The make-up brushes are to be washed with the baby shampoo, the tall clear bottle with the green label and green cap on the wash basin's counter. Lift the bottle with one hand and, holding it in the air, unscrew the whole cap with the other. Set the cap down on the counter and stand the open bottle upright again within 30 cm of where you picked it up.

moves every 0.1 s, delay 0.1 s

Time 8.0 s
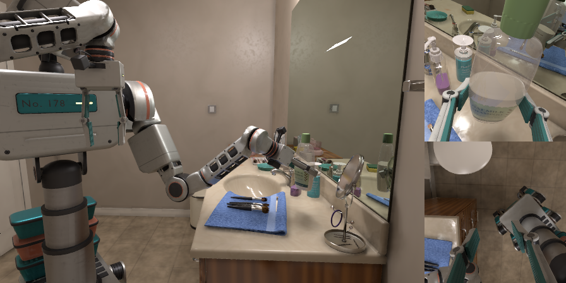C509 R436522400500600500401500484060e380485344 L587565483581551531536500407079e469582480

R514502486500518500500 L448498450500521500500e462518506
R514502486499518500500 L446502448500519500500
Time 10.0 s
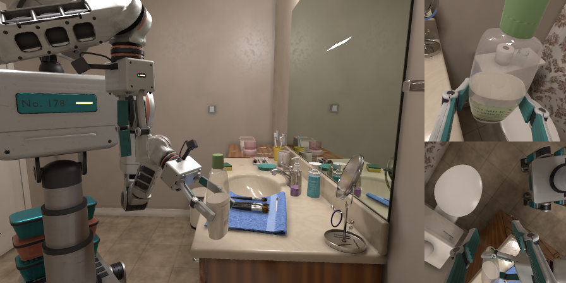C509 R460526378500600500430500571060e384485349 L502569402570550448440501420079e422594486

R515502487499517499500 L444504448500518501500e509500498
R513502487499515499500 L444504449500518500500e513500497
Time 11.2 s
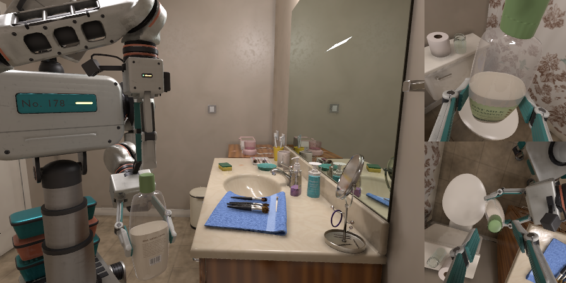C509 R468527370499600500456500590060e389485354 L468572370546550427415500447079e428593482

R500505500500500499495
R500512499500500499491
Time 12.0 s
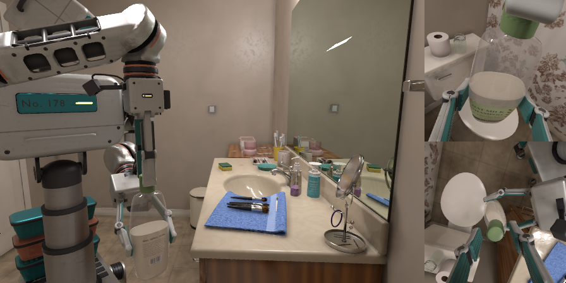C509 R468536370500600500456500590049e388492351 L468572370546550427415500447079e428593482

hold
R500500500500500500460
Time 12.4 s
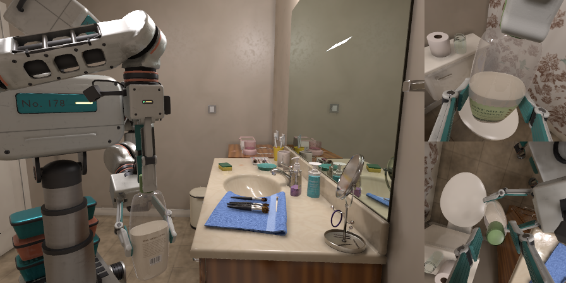C509 R468538370500600500456500590049e388493351 L468572370546550427415500447079e428593482

hold
hold
hold
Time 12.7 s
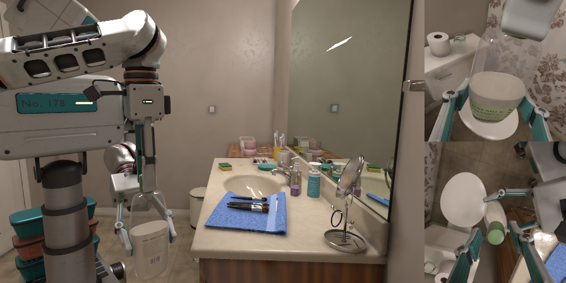C509 R468538370500600500456500590049e388493351 L468572370546550427415500447079e428593482

R499500500500500500460
R500500500500500500470
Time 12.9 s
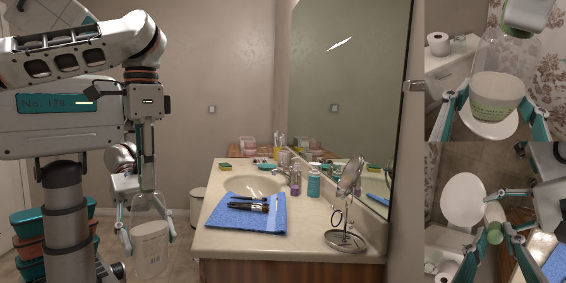C509 R468538370500600500456500590029e388493351 L468572370546550427415500447079e428593482

hold
hold
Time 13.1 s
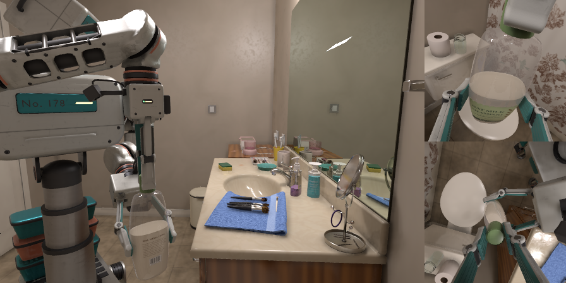C509 R468538370500600500456500590029e388493351 L468572370546550427415501447079e428593482

R500500500500499500500
R500500500500495500500
R499500500500488500500
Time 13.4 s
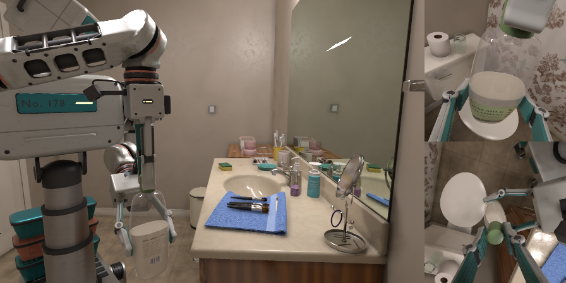C509 R468538370500600500456500590029e388493351 L468572370546550427415500447079e428593482

R499500500500476500500
R499500500500463500500
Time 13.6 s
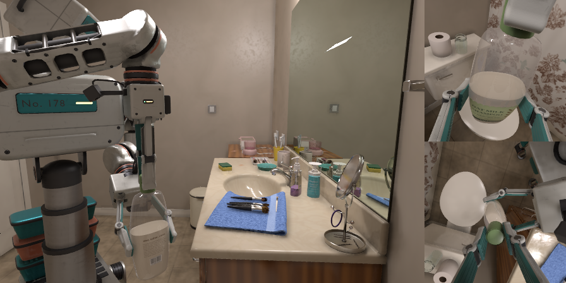C509 R468538370500600500453500589029e388493351 L468572370547550427416501446079e427593481

R500500500500448500500
R500500501499436500500 L500499500499503501500
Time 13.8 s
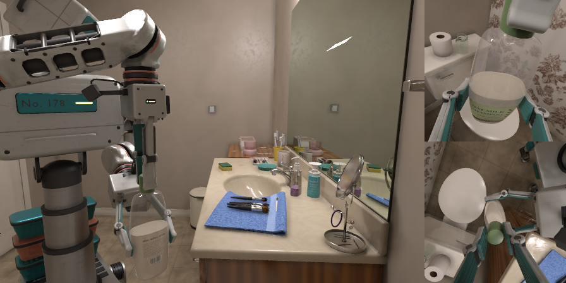C509 R468538370500600500440500580029e388492350 L468572370547550428416501445079e427593481

R500500501500428500500 L500499500
R499499501500426500500e497489500
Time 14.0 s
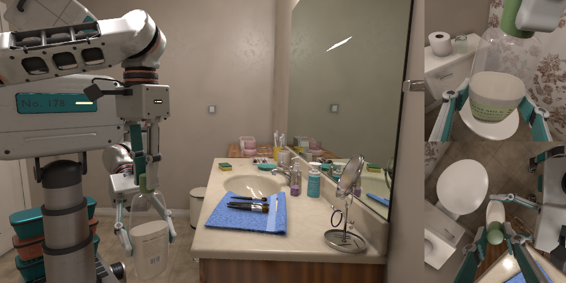C509 R468538370500600500418500557029e387490350 L468572370546550427415500447079e428593481

R499500500500425501500
R499500500500425501500
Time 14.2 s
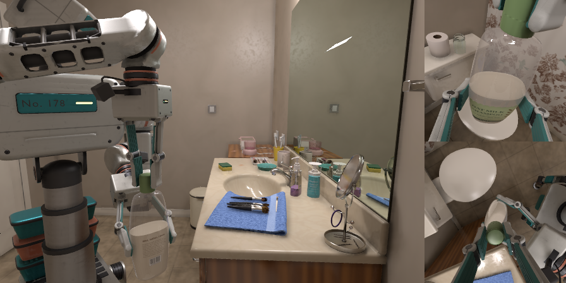C509 R468538370501600500402501520029e387488351 L468572370545550426415500448079e428594482

R499500500500425501500
R499500500500425501500 L500499501500500500500
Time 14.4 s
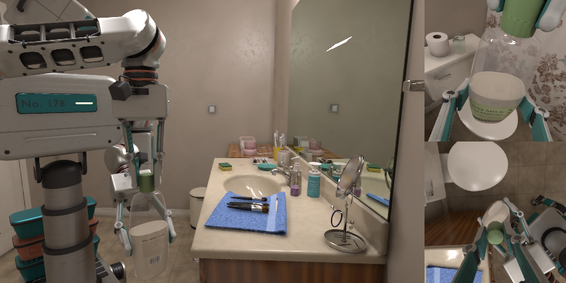C509 R468538370501600500402501480029e387486351 L468572370545550426415500448079e428594482

R499500500500425501500
R499500500500425501500e499491503
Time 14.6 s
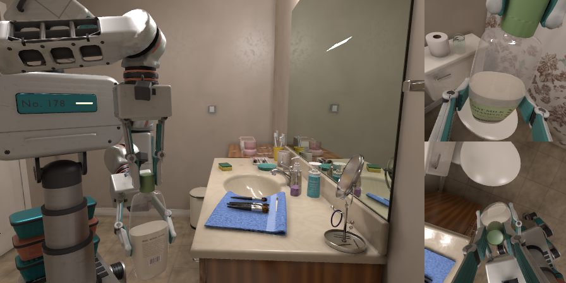C509 R468538370501600500418501442029e386484351 L468572370545550426415500448079e428594482

R499500500499426500500 L501499500
R499500500499426500500
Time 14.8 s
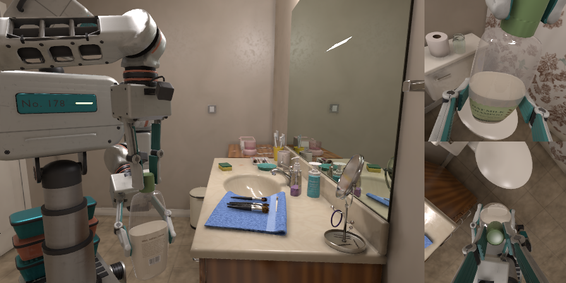C509 R468537370501600501448501414029e386483351 L468572370545550426415500448079e428594482

R499500500499425500500
R499500499499425501500
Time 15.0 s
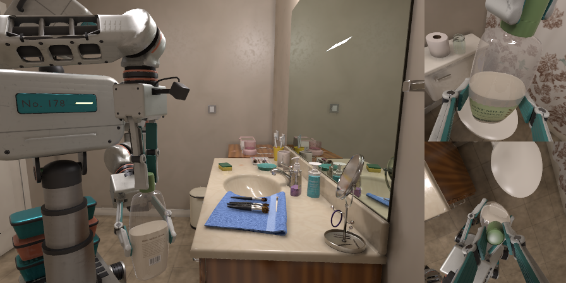C509 R468537370501600501486501401029e386481351 L468572370545550426415500448079e428594482

R499500499499425501500
R499500499499425501500e499495503
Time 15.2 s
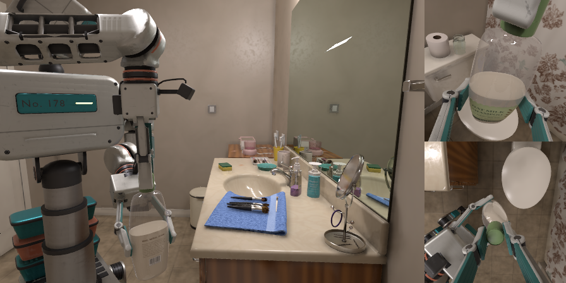C509 R468537370501600501527501404029e385480352 L468572370545550426415501448079e428594482

R499500499499425500500
R499500499499425500500
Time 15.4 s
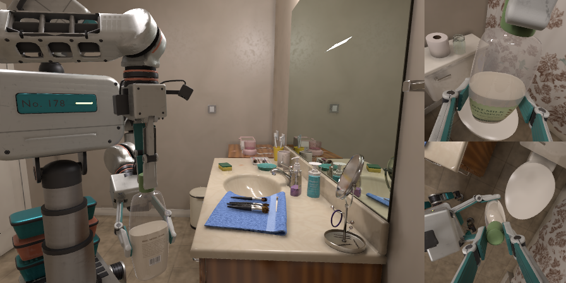C509 R468537370500600501563501422029e385479352 L468572370545550426415501448079e428594482

R499500499499425500500
R500499499499425500500
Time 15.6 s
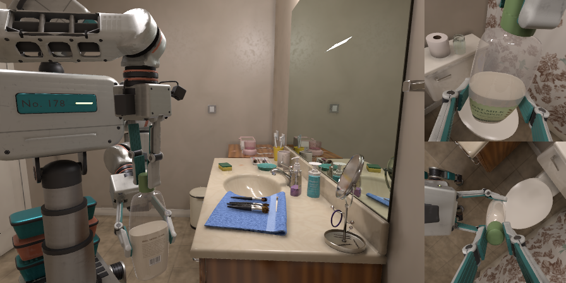C509 R468537370500600501589500454029e385478352 L468572370546550426415501448079e428594482

R500499499499425500500
R500500499499427500500
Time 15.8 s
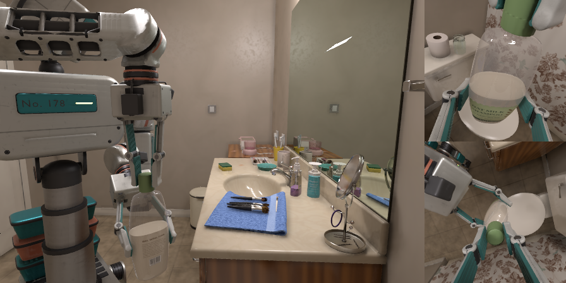C509 R468537370500600501600500493029e385477353 L468572370546550426415501448079e428594482

R500500499499437499500
R499500499499450499500
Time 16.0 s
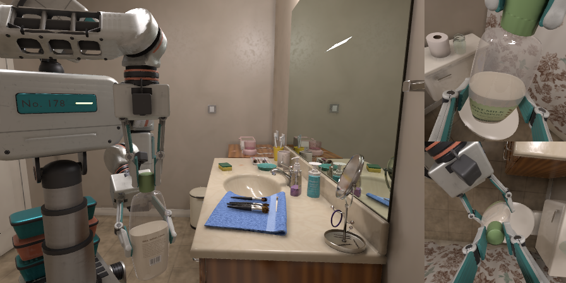C509 R468537370499600501594500533029e385476354 L468572370545550426415501448079e429593482

R499500499499468499500
hold
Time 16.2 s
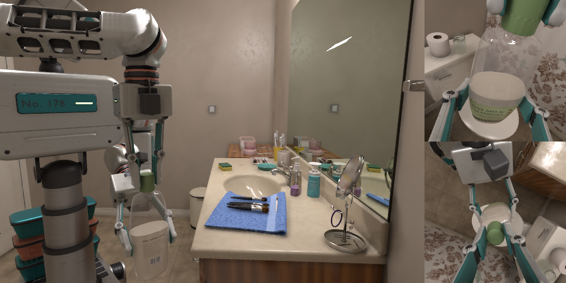C509 R468537370500600500579500561029e385475354 L468572370546550426415501448079e429593482

hold
hold
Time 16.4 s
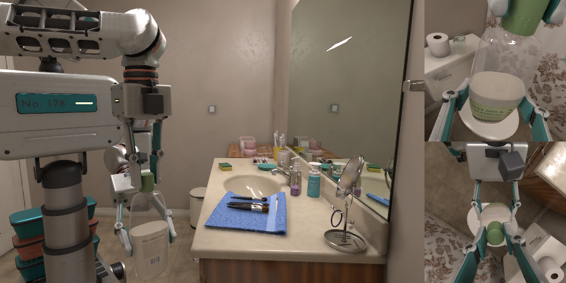C509 R468537370500600500570500571029e385474354 L468572370546550426415501448079e428593482

R500500500500500500500
hold
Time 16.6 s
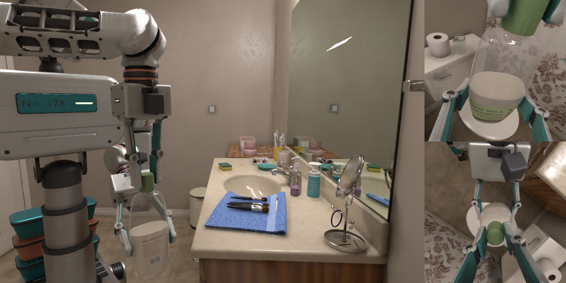C509 R468537370500600500569500572029e385474354 L468572370546550427415501448079e428593482

hold
hold
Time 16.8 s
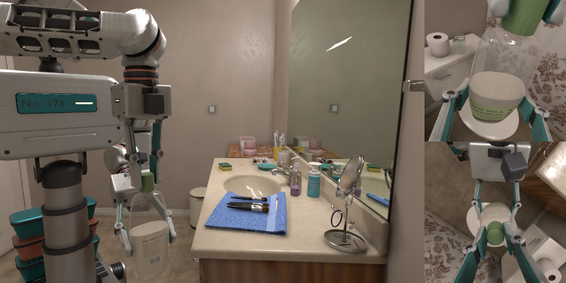C509 R468537370500600500569500572029e385474354 L468572370546550426415501448079e428593482

R500500500500500500515
hold
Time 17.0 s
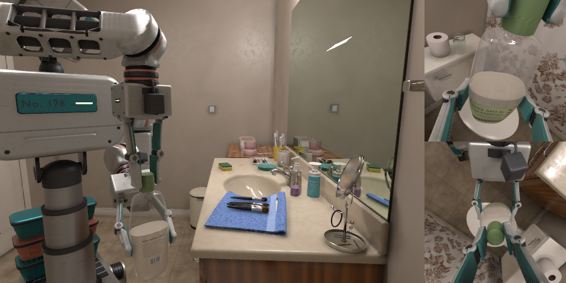C509 R468537370500600500569500572029e385474354 L468572370545550426415501448079e429593482

hold
hold
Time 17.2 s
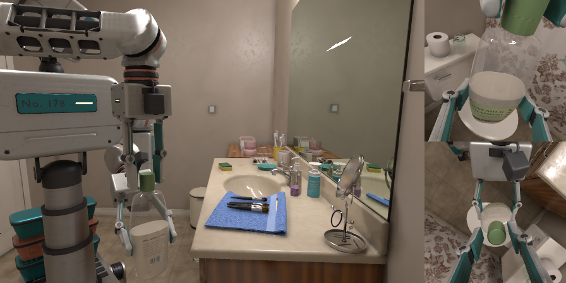C509 R468537370500600500569500572044e385474354 L468572370545550426415500448079e428594482

R500499500500506500500
R500499500500517500500
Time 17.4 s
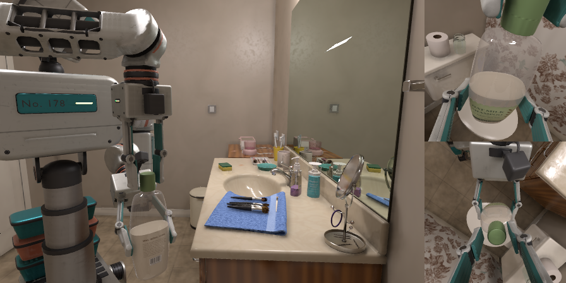C509 R468537370500600500569500572044e385474354 L468572370545550426415500448079e428594482

R500500500500533500500
R500500500500550500500e500506497
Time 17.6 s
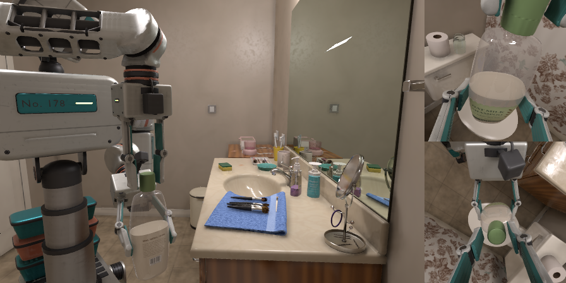C509 R468537370500600500576500565044e385474354 L468572370545550426415500448079e428594482

R500500500500563500500
R500500500500570500500
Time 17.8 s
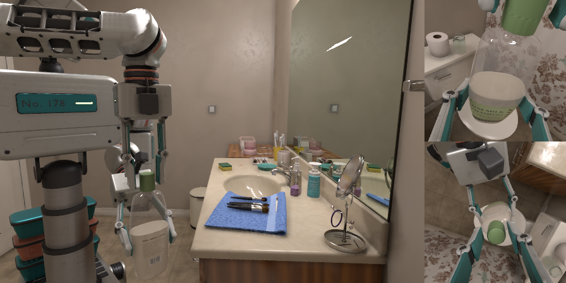C509 R468537370500600500591500542044e385475354 L468572370545550426415500448079e428594482

R500500500499573500500
R500500501500573500500
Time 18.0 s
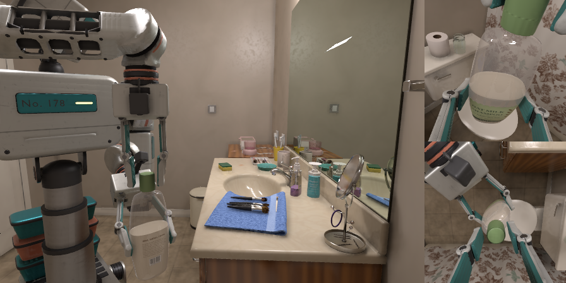C509 R468537370500600500600500505044e385476353 L468572370545550426415500448079e428593482

R500500500499573500500
R500500500500573500500e500508497
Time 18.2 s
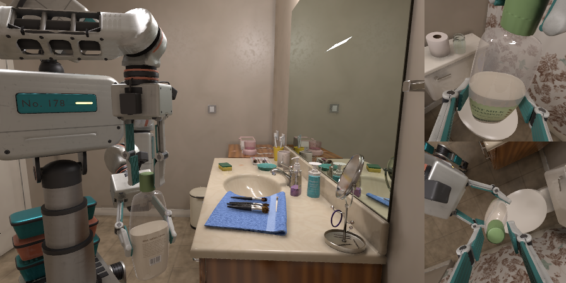C509 R468537370500600500594500465044e385477353 L468572370545550426415500448079e428593482

R500500500500574500500
R500500500500574500500
